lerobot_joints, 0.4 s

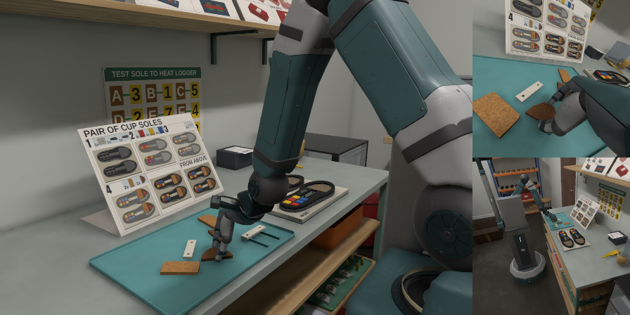R joints 107 30 134 -26 31, -46 -465 19, 26 -23 -94, -65 -76 1, 23, tips 15 20 124, 15 72 125, 6 44 65. Torso joints 630. Base. Camera 486 18 422, -76 -61 -25, -62 78 0
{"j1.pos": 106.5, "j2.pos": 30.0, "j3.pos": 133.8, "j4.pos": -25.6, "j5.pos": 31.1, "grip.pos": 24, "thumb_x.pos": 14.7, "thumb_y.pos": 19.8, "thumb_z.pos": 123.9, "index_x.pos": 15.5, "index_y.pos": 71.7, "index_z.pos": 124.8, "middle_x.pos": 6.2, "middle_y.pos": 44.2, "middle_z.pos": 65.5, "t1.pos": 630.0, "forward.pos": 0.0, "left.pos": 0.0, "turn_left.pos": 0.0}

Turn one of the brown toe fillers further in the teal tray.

{"j1.pos": 107.7, "j2.pos": 35.3, "j3.pos": 139.7, "j4.pos": -46.8, "j5.pos": 53.2, "grip.pos": 8, "thumb_x.pos": 15.5, "thumb_y.pos": 25.0, "thumb_z.pos": 123.3, "index_x.pos": 15.8, "index_y.pos": 67.5, "index_z.pos": 124.1, "middle_x.pos": 6.2, "middle_y.pos": 44.2, "middle_z.pos": 65.4, "t1.pos": 629.9, "forward.pos": 0.1, "left.pos": 0.0, "turn_left.pos": 0.0}
